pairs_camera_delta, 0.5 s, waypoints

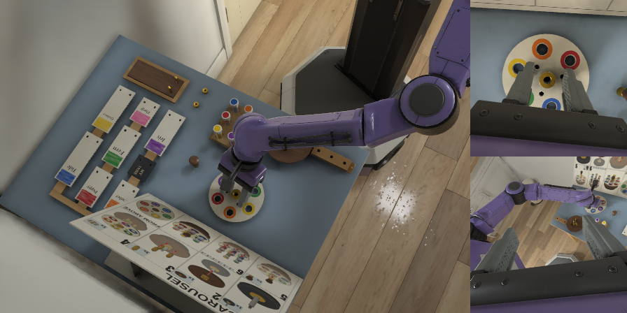R 17 -433 753, 37 88 30, -92 29 26, 94. L -2 88 1155, -18 64 75, -78 -56 28, 42. Camera 1137, -9 -35 -93

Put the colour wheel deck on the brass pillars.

R: position x=+0 y=+0 z=+0 | L: position x=+1 y=+0 z=+1 grip=-42
